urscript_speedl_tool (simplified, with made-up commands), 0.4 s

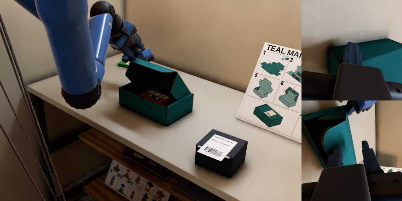R -49 445 1247, 44 74 51, 49 -67 56, 40. L 20 615 1383, 49 83 -27, 58 -54 -61, 0. Base. Camera 680, 1 46 89, 100 -2 0

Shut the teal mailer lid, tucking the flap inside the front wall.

right: speedl(in_tool([-0.001, -0.114, 0.089, 0.50, 0.00, 0.00]), a=5)
right: rq_move(72)
left: speedl(in_tool([0.000, 0.000, 0.000, 0.00, 0.00, 0.00]), a=5)
left: rq_move(255)
set_base([0.000, 0.000, 0.000])
